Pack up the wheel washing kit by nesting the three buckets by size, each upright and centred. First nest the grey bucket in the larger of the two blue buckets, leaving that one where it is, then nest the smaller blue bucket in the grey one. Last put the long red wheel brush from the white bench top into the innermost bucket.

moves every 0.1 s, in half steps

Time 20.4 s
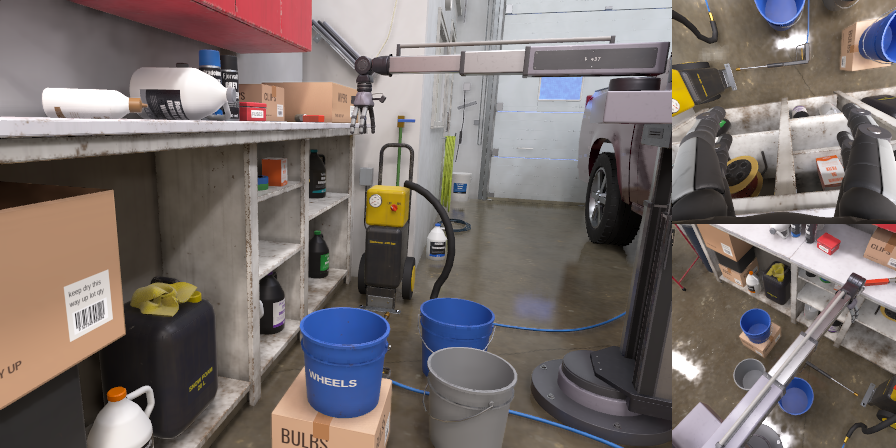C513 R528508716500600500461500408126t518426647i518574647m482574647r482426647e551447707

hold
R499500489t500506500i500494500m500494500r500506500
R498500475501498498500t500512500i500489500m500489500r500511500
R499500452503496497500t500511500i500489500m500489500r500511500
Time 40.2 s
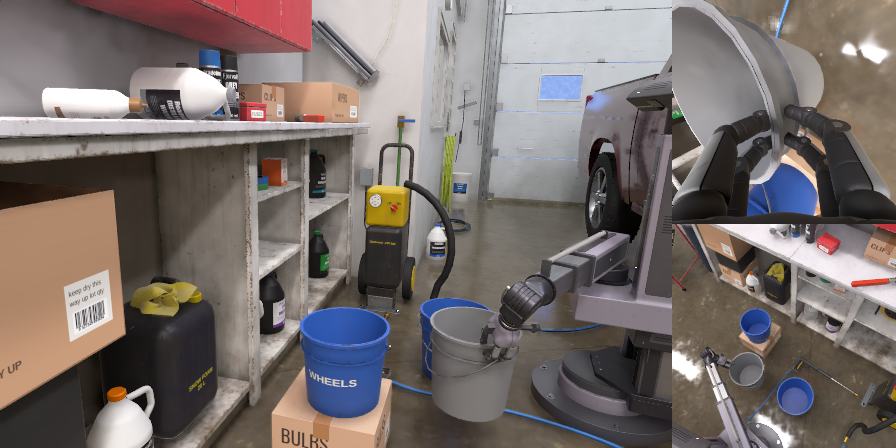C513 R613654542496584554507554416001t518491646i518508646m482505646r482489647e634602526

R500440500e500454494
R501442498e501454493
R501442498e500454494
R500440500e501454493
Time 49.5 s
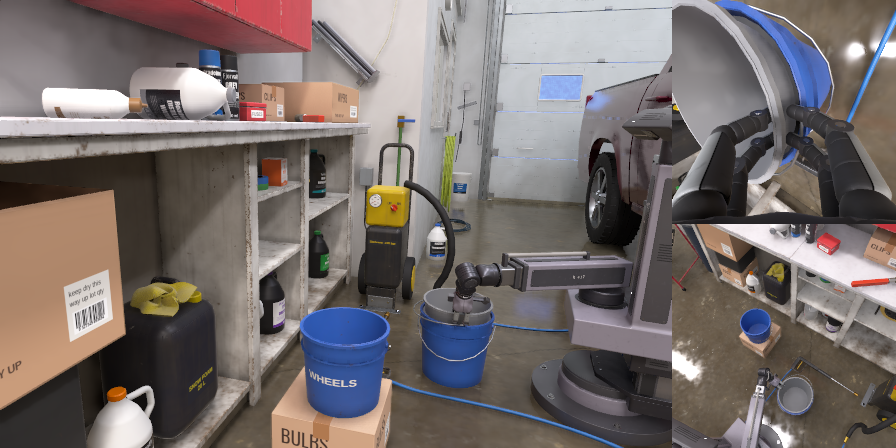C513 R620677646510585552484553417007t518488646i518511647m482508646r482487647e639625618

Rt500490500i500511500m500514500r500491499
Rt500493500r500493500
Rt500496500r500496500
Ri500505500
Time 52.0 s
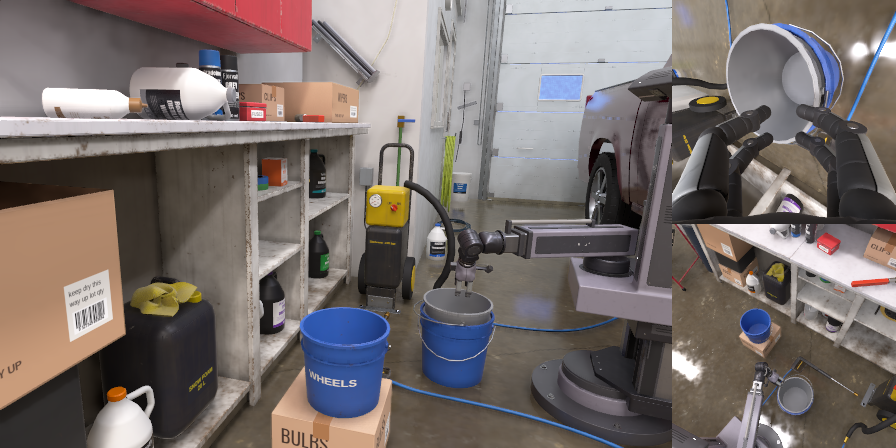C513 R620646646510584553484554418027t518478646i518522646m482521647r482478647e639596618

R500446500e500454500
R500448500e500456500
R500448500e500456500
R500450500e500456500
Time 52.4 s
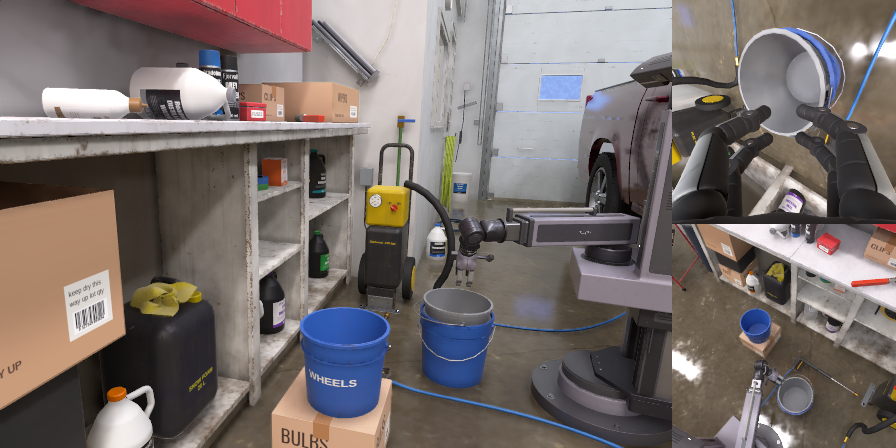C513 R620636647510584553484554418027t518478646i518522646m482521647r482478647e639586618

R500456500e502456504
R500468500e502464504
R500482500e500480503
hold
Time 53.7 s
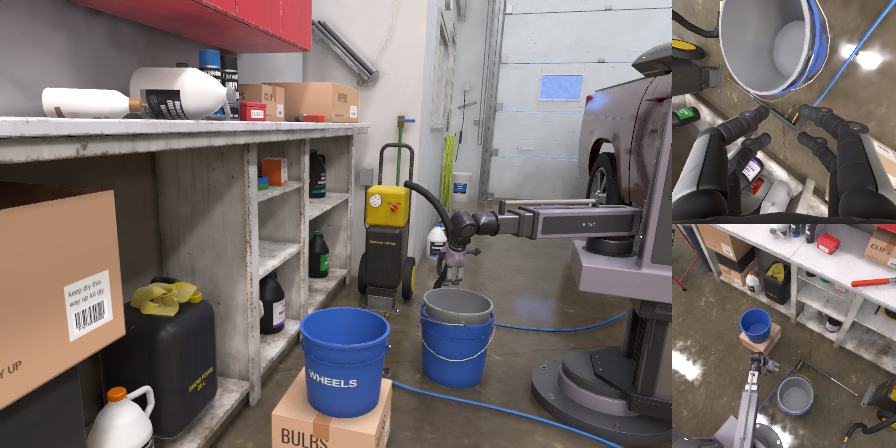C513 R602633633495588547514547413031t518477646i518524646m482524647r482476647e629578610

R414508428493450499500
R418506423493450499500
R421504423494452500500
R422504419496452502500
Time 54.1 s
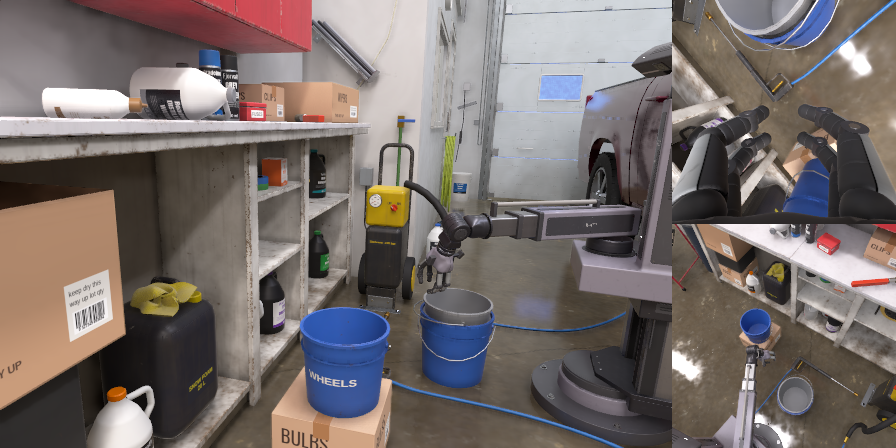C513 R582634615479591537548542423031t518477646i518524646m482524647r482476647e619578601

R428502418496454502500
R429500417497454503500
R430498415499454504500
R433498412499454504500
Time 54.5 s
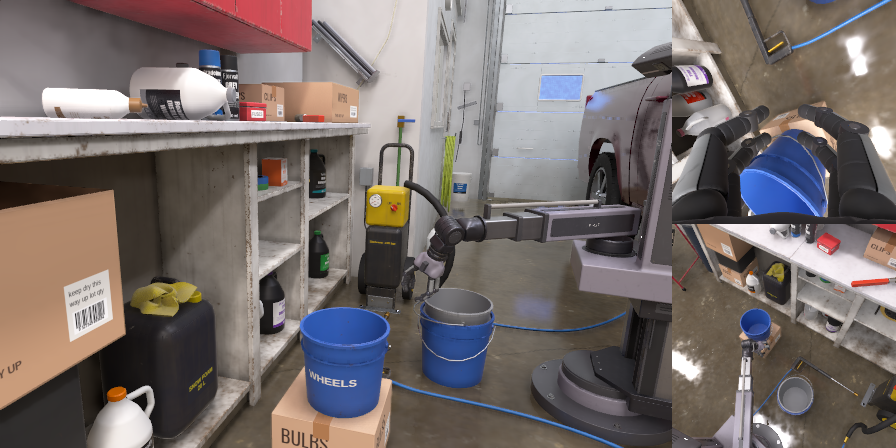C513 R566634597467590527570543443031t518477646i518524646m482524647r482476647e611578590

R435496409500454506500
R440496410500454506500
R439494407502454507500
R441492406501456508500
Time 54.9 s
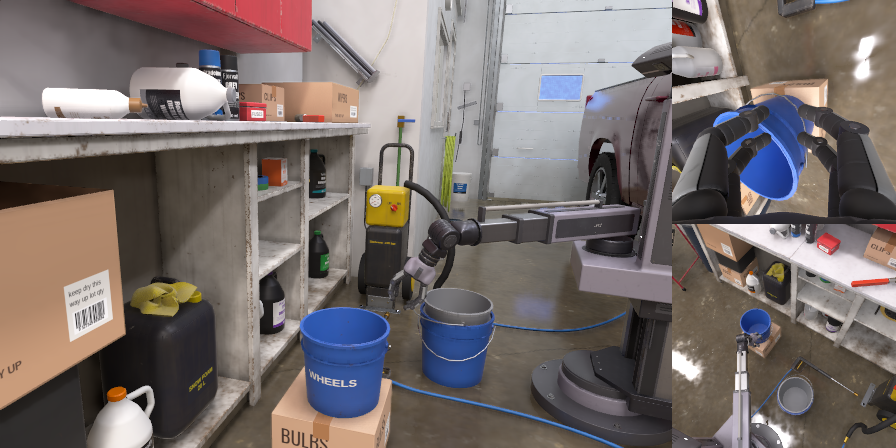C513 R553633577456589515583546470031t518477646i518524646m482524647r482476647e603578579

R446492405502458510500
R454492412502462510500
R461492423502468507500
R470492443502476507500
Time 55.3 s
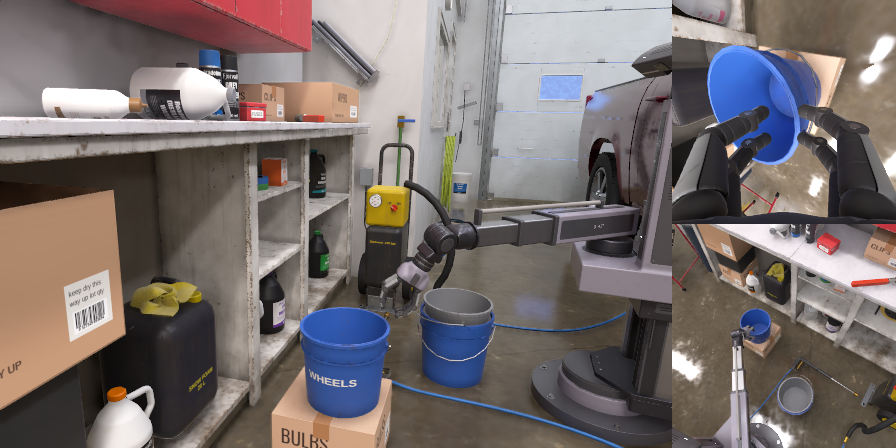C513 R543631559449586504586551493031t518477646i518524646m482524647r482476647e598578568

R479494459500482506500
R491496479500490503500
hold
hold
hold
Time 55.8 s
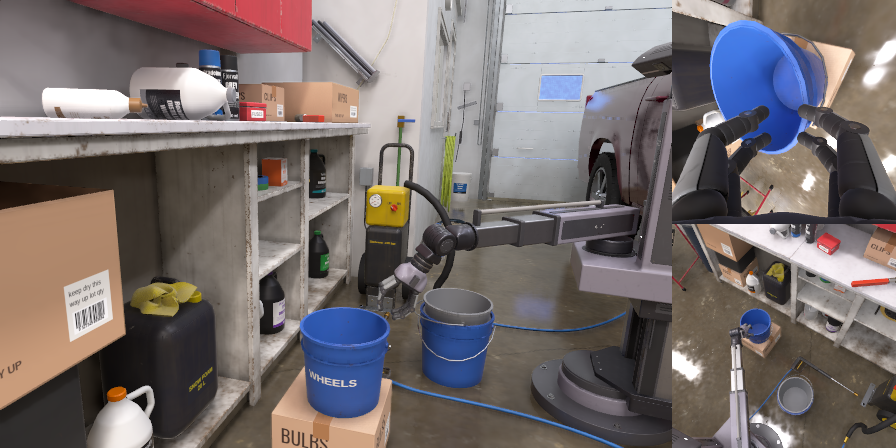C513 R541630555447585501585553498031t518477646i518524646m482524647r482476647e596578565

hold
R500500500
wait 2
R500504500
R500518500e500516500
R500534500e500534500
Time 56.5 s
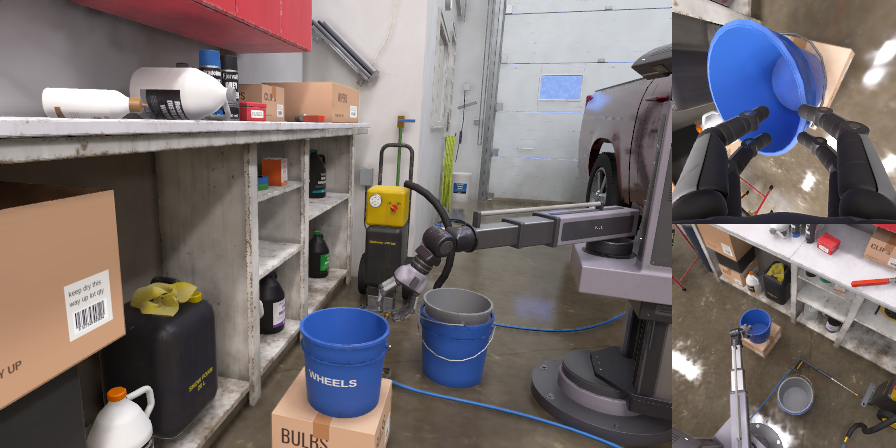C513 R541632555447585501585553498031t518477646i518524646m482524647r482476647e596580565

R500550500e497544500
R500558500e494546500
R500558500e494546500
R500554500e497546500
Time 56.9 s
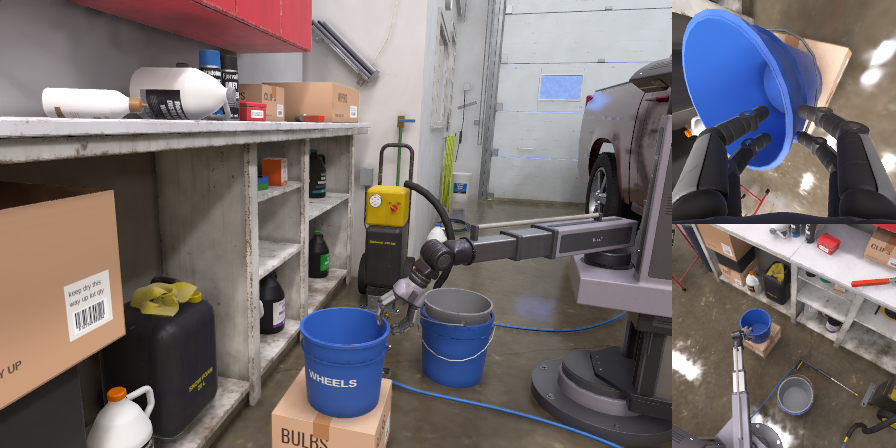C513 R541643555449586501586551498031t518477646i518524646m482524647r482476647e595589565

R500550500e502546501
R500538500e507542501
hold
hold
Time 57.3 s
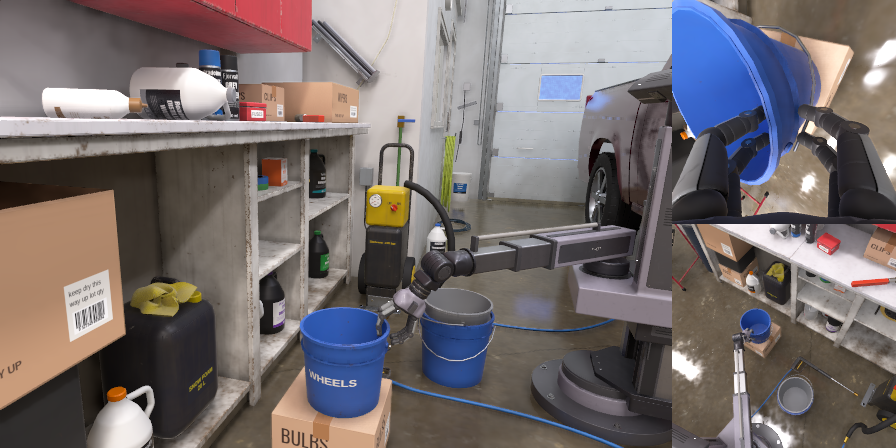C513 R541649555447585502585553498031t518477646i518524646m482524647r482476647e596597565

hold
Rt500504500i500495500m500495500r500505500
hold
Rt500504500m500494500r500505500
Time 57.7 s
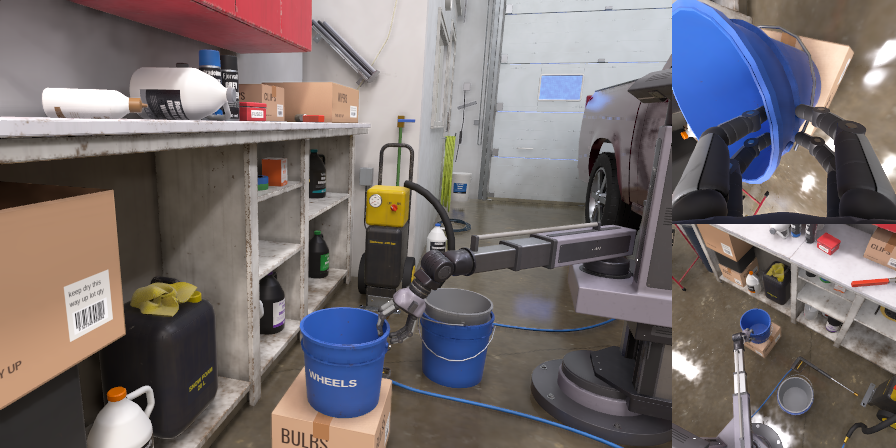C513 R541649555447585501585553498024t518480646i518520647m482520647r482480647e596597565

Rt500504500i500495500m500494500r500505500
Rt500504500i500495500m500494500r500505500
Rt500504500i500495500m500494500r500505500
Rt500504500i500495500m500494500r500505500
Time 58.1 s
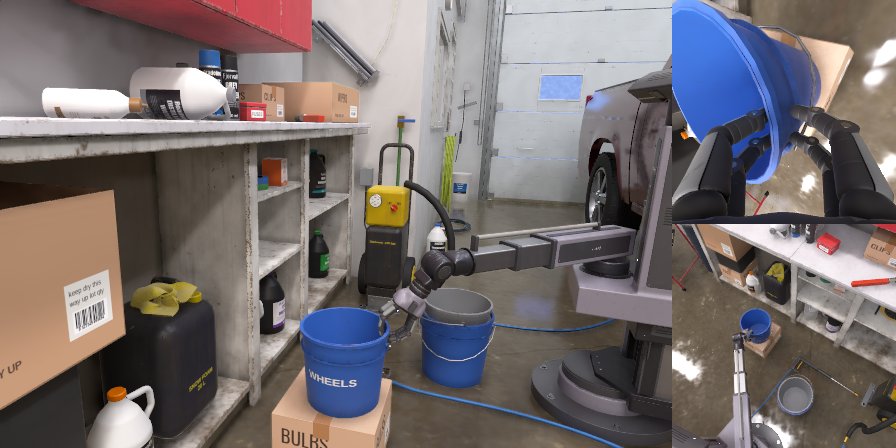C513 R541649555447585501585553498015t518484646i518515647m482514647r482485647e596597565

Rt500504500i500495500m500494500r500505500
Rt500504500i500495500m500494500r500505500
Rt500504501i500495500m500494500r500501500
Rt500504500i500495500
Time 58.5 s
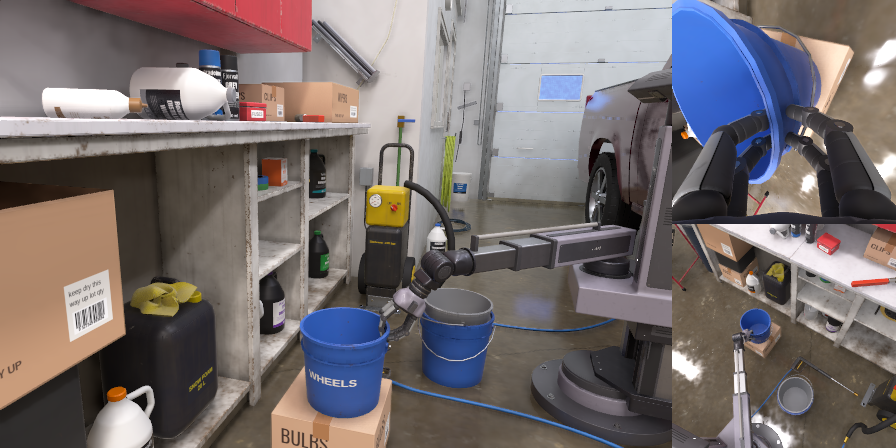C513 R541649555447585501585553498005t518489647i518510647m482507647r482488647e596597565

Rt500499500i500495500
Rt500507497i500492497m500491496r500511496
Rt500518491i500479488m500477487r500527487
Rt500527485i500467477m500467476r500538476
Rt500527484i500464474m500465474r500539474
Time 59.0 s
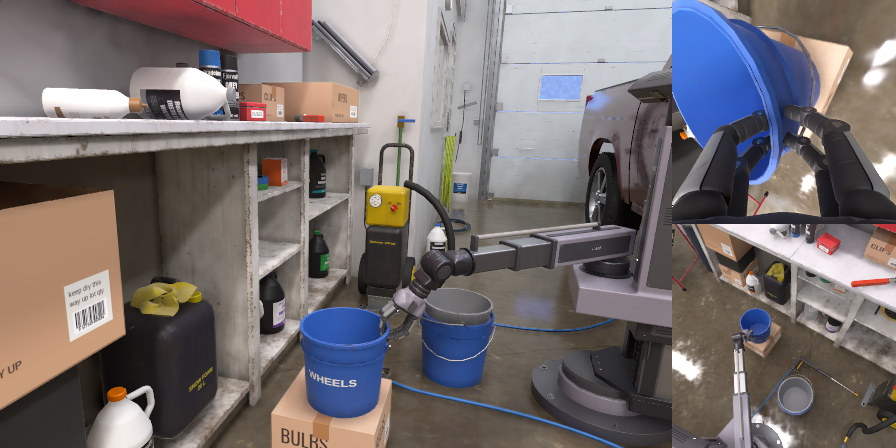C513 R541649555448585501585552498001t518491646i518508647m482504646r482489647e596597565

Rm500465474
R499498502
hold
hold
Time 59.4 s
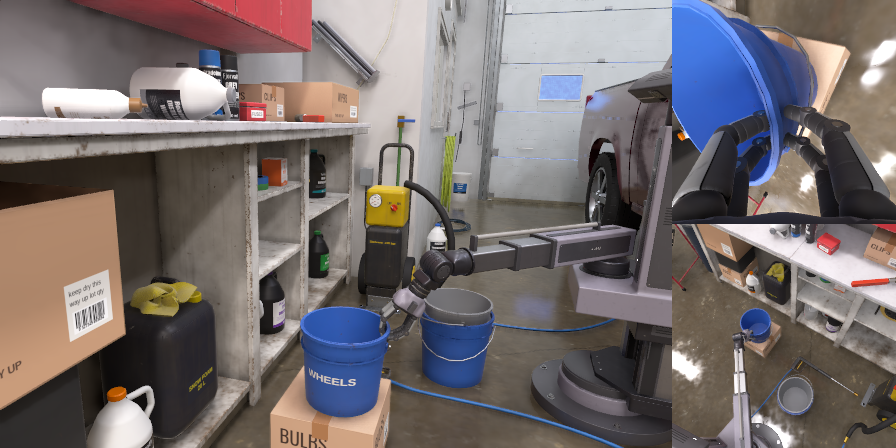C513 R541650555448586501586552498000t518491646i518507646m482504646r482489647e595597565

hold
hold
R500488500e506492500
R500476500e506480500
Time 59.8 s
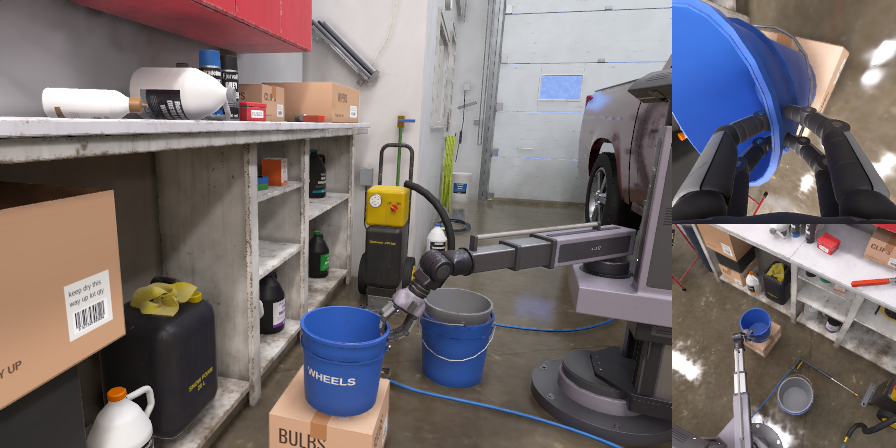C513 R541649555449586501586551498000t518491646i518507646m482504646r482489647e595597565

R500460500e506466500
R499448502e510458501
R500436500e516454500
R503432500500500506500e520454501
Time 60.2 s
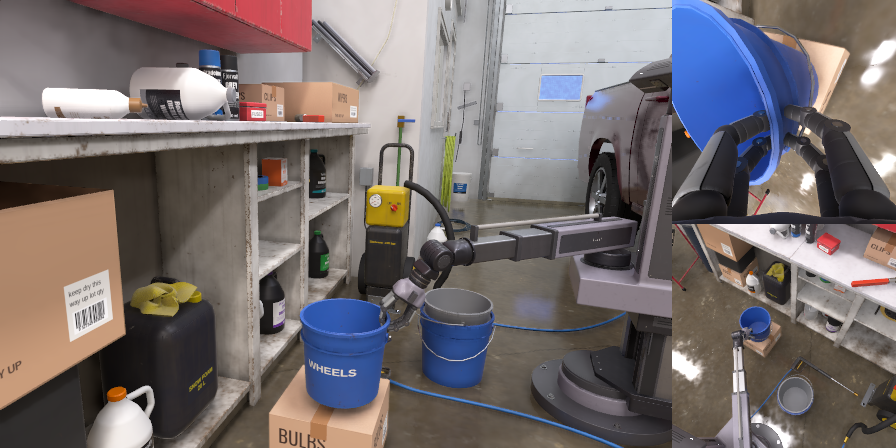C513 R541642555449586501586551498000t518491646i518508646m482504646r482489647e595588565

R503434500500500506500e516454500
R500438500e510456501
R500438500e508454499
R500440500500500503500e507456501
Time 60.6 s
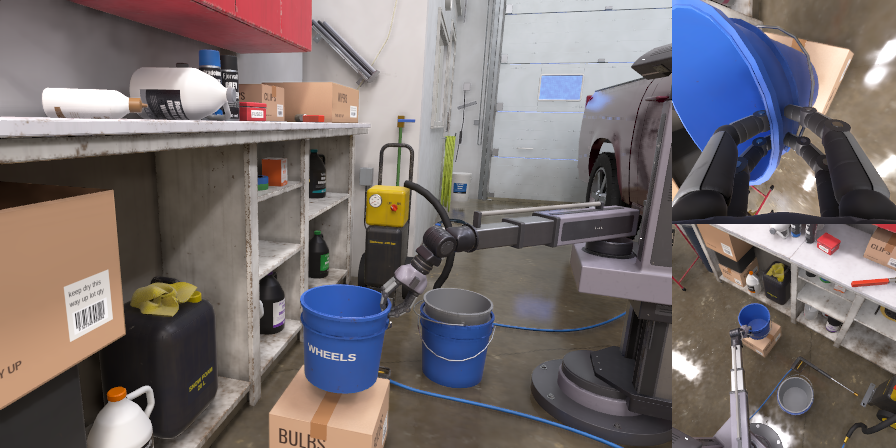C513 R541631555446584501584554498000t518491646i518508646m482504646r482489647e597578565

R500440500e507454501
R501442498t501525485i500463473r500539474e506456500
R503442500e506456500
R502442501e506456500
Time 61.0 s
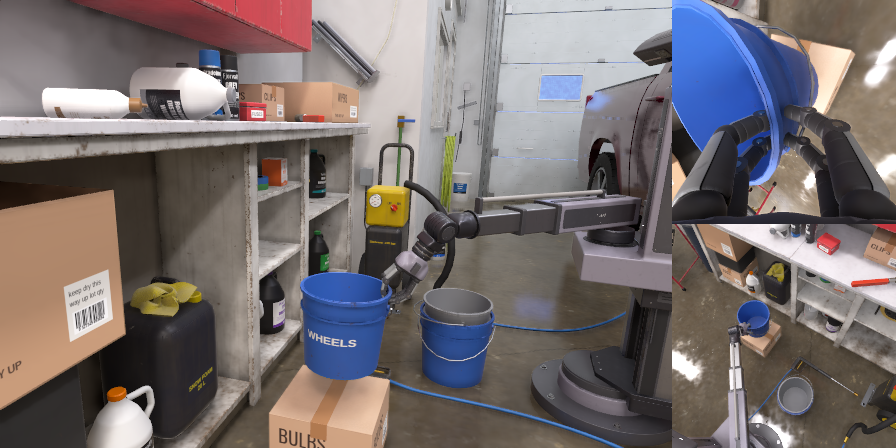C513 R541620555446584501584554498000t518491646i518508646m482504646r482489647e597568565

R500450500e500454500
R500464500e497464500
Re497482500
R502492501
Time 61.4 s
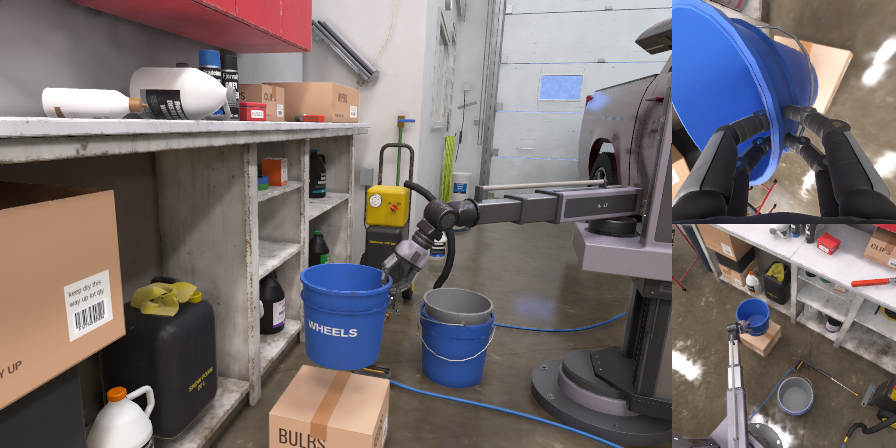C513 R541613555447585501585553498000t518491646i518508646m482504646r482489647e596561565

hold
hold
hold
R512494505500506506500
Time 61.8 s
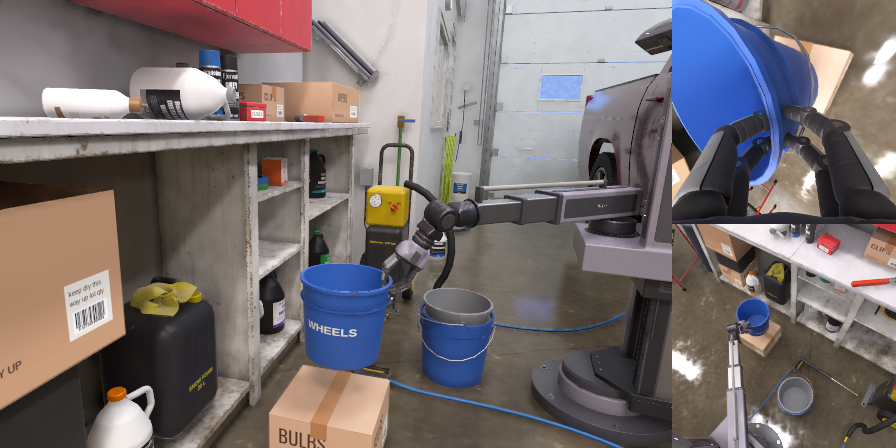C513 R541614555447585501585553498000t518491646i518508646m482504646r482489647e596561565

R525494513500512506500m500466475
R542494522502520504500
R552494528500526503500
R560494535499532504500
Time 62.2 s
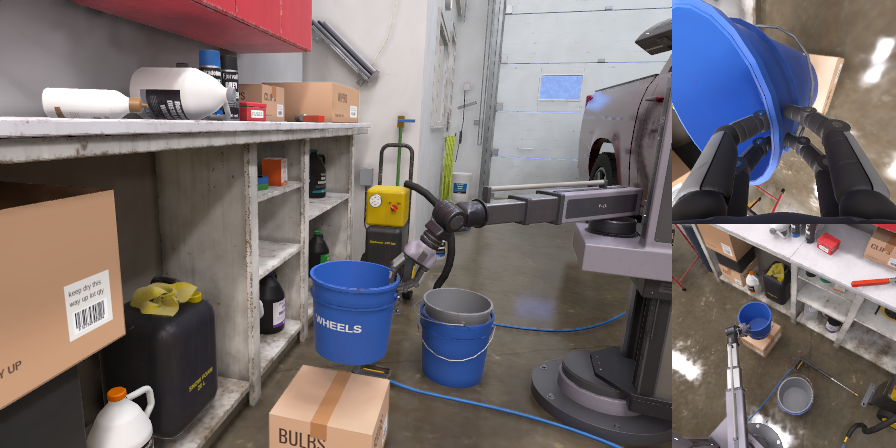C513 R549614559448585509584553487000t518491646i518508646m482504646r482489647e603561565

R566494540500536506500
R566496543502538504500
R562496541502538504500
R559494542500538503500
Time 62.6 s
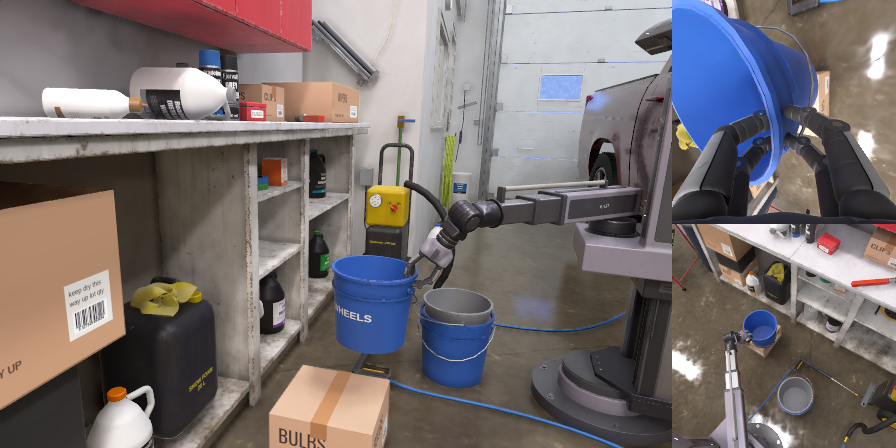C513 R562614569452585522577552464000t518491646i518508646m482504646r482489647e614561567

R555494541502536504500
R552494544502538504500
R549496544503538503500
R545494546502538501500
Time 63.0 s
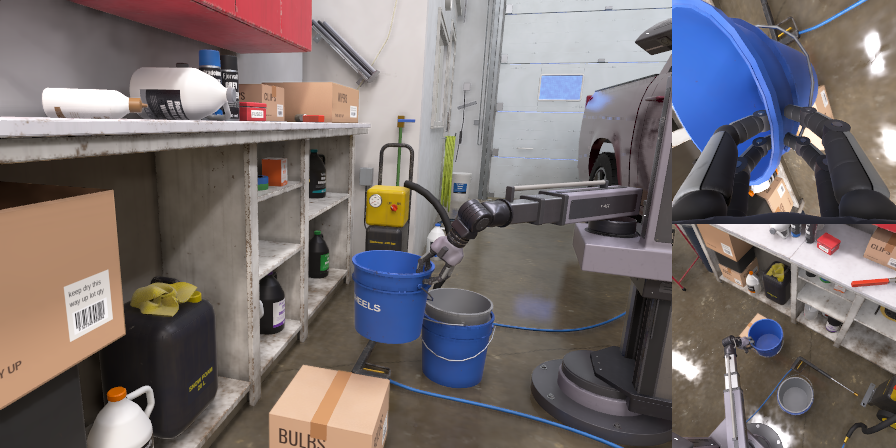C513 R574614578460585533565552445000t518491646i518508646m482504646r482489647e620561569

R542494546502538501500
R540494549503538503500
R538496548503538503500
R535496548503538503500
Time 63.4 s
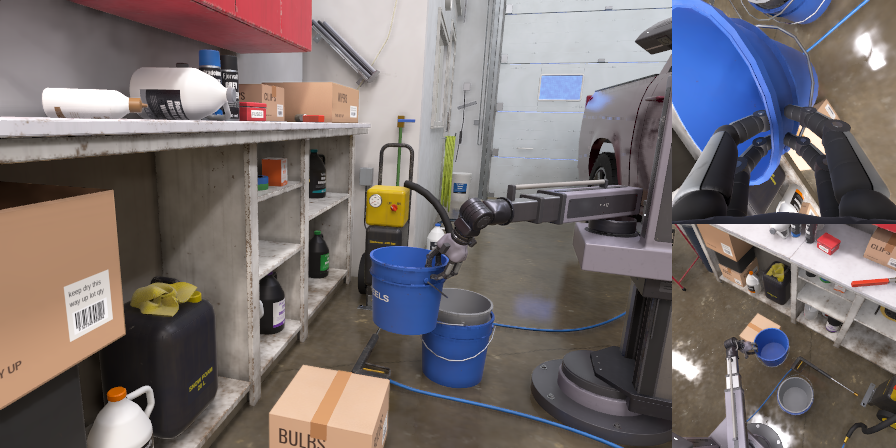C513 R582614588471586542547551428000t518491646i518508646m482504646r482489647e622561574

R531496550503538503500
R529496553504538501500
R527494554504538501500i500463472m500466476r500539473
R526494556504536501500
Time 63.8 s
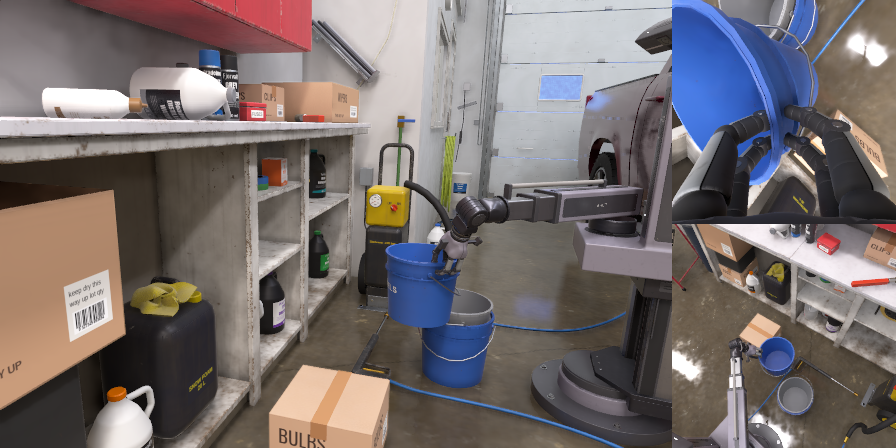C513 R589614600484586548526550417000t518491646i518508646m482504646r482489647e622561580

R524494559504538501500
R522494558504538501500
R521494562503538500500
R520494564503536500500
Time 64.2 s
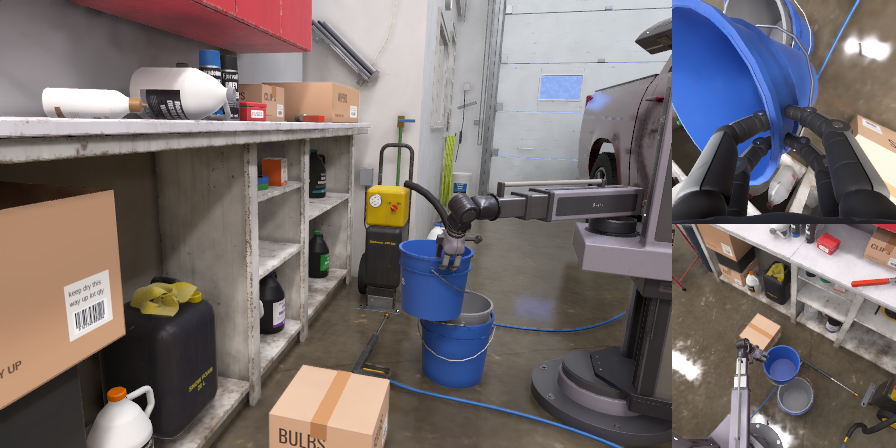C513 R594614611496587550505550414000t518491646i518508646m482504646r482489647e619561591

R520496566503538500500
R518496565504536501500
R519496568506536500500
R518494572504538498500
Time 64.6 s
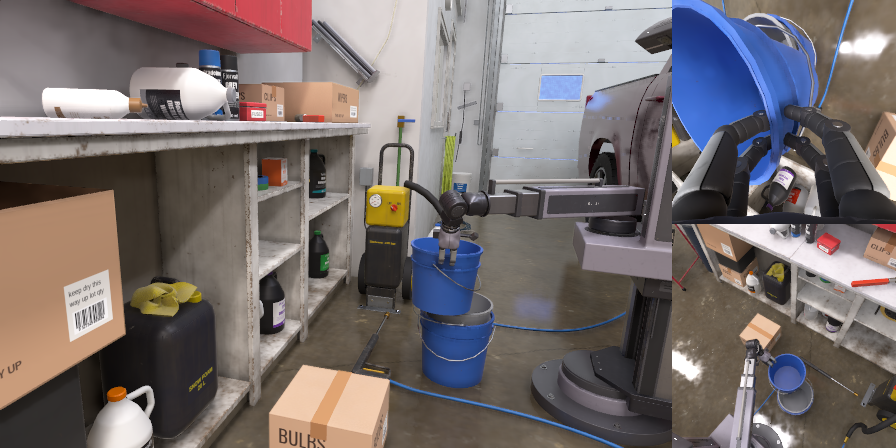C513 R599614627511587548478549416000t518491646i518507646m482504646r482489647e616561604

R516494574504538498500
R518494575503538500500
R518496575503536500500
R518494572504534498500
